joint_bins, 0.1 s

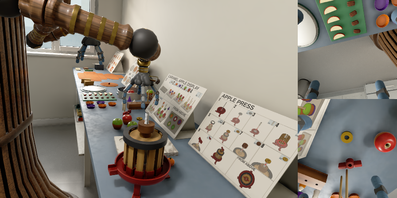R joints 1 77 -97 89 77 -83 -92, 567 201 114, 0 0 -100, -100 -1 0, 168, tips 0 -94 179, 146 0 157, 0 93 179, -145 0 158. L joints -49 -67 103 139 83 -116 138, 216 601 286, 0 0 -100, 71 -71 0, 195, tips 0 110 179, 110 0 179, 0 -110 179, -110 0 179. Torso joints 447. Base. Camera 451 -978 479, 13 95 -28, 99 -11 9

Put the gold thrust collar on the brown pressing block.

128 127 128 128 127 129 128 200 128 130 128 128 128 128 128 125 128 128 128 128 128 128 128 128 128 128 128 255 128 128 128 128 128 128 128 128 128 128 128 128 128 128 128 128
